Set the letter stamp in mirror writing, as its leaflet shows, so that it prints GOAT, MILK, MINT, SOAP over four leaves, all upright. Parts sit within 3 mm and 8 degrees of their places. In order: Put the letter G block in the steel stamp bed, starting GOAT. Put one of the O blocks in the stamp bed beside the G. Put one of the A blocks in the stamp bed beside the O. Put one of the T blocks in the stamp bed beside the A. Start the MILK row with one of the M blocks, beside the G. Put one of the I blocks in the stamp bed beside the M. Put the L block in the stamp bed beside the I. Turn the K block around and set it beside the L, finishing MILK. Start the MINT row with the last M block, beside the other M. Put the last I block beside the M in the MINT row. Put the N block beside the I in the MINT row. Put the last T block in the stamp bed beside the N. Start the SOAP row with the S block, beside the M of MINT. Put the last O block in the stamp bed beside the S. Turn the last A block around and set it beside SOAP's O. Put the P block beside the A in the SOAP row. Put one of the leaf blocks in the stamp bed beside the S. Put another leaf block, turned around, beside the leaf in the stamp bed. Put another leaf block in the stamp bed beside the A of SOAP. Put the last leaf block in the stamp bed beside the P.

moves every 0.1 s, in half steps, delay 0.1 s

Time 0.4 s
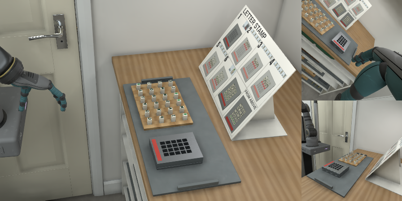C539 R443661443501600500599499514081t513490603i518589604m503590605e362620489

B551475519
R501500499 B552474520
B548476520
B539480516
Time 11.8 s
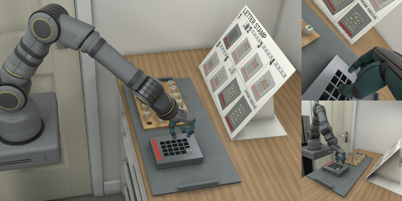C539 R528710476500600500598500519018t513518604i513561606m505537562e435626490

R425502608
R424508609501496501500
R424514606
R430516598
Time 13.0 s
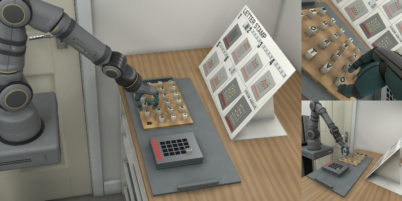C539 R505713508500600500598500521018t513518605i513561606m505537562e418619493

hold
R501510499t500503500i500497500
R501518499t500505500i500494500
R501522499t500505500
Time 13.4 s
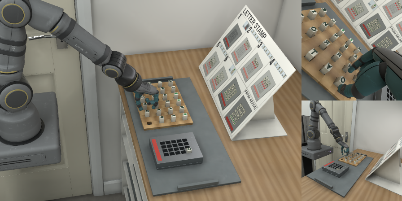C539 R505714508500600500598500521016t513519605i513560606m505537562e418620494

R501518499t500505500i500494500
R501512499t500504500i500494500
Rt500504500i500494500
Rt500504500i501494500
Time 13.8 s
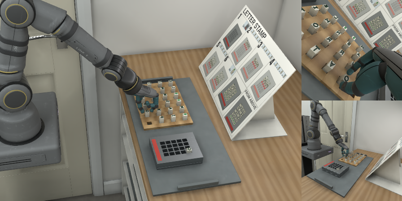C539 R505717508500600500598500522007t513525605i513553606m505537562e420620494

Rt500504500i501494500
R500500500t500501499i501497499
R500498500t500505498i501494497m500500499
R500488500t500509497i501490496m500500497
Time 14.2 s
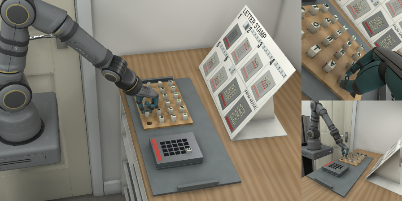C539 R505717508500600500598500521004t513526605i514549606m505537562e420620494

R501474499t501512497i501489496
R507454493t501511497
R512442483m500500497
R524448467
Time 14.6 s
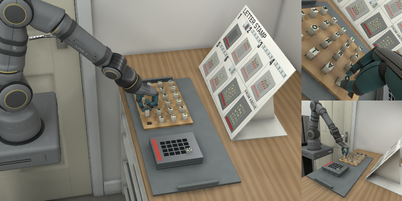C539 R505713508500600500598500522003t513527604i513548605m505537560e417619493

R536460448
R555472424500502500500m500500497
R570478408e552514512
R579484394500502500500e568520511
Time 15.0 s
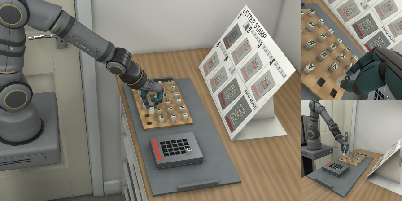C539 R511706500500600500598500521003t513527604i513548605m505537557e420620493

R583488390500502500500m501500498
R583492387
R582498388500504500500
R576504397t502511497m500501498
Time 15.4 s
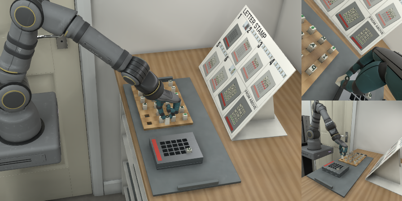C539 R524704483499600500598501520003t513527604i513548605m506537554e432624493

R566508409
R551508431
R536510450
R521514472
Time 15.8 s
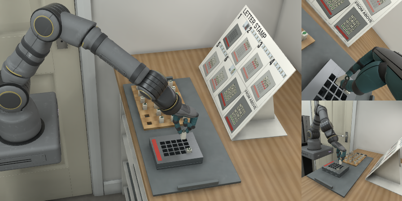C539 R534705470499600500598501519004t513527604i513548605m506538553e443630490

R509522486
hold
R500512497
hold
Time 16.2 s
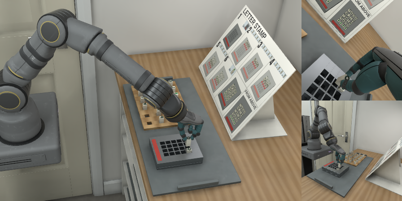C539 R536708467499600500598501519004t513527604i513548605m506538553e444632489

hold
hold
R501504501500498500500
R501506501500496500500
R501512501
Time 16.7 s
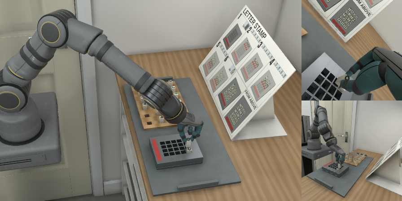C539 R536709467500600500598500519004t513527604i513548605m506538553e445632489

R500518500
R500526500
R500530500
R501524499
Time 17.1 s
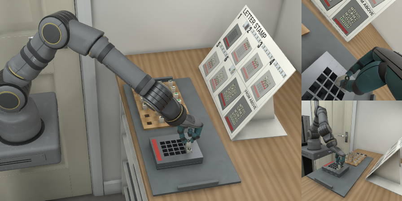C539 R536712468500600500598500520004t513527604i513548605m506538553e446633488

hold
R500506500
hold
hold
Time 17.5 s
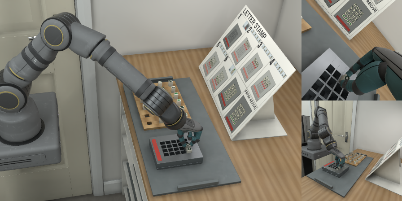C539 R536714467500600500598500520004t513527604i513548605m506538553e447633488

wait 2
R500502500t500508498i501493498
Rt500503499i500497499
R500504500t500499500i500501500
Rt500498500i500501500
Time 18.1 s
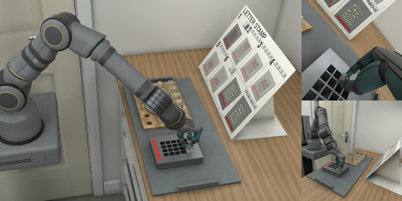C539 R536714468500600500598500520004t513527604i513549606m506538553e447633488

Rt500498500i500502500
R501498499t501498500i500502500
R501486499t500495500i499507500m500500501
R499476501t500493500i500509500m500501503
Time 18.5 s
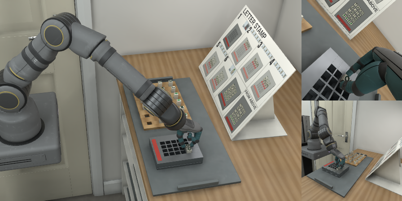C539 R536715468500600500598500520007t513525605i513551606m506538553e447634488

R494472520m500499504
R490476542i500505500m500498507
R483482573
R478486597m499499505
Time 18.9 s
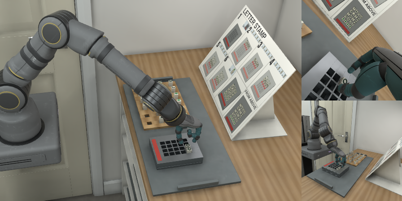C539 R535711471500600500598500520018t513518605i513560606m506537558e443631490

R473490615500498500500
R470496626
R468502630m500500501
R468510630
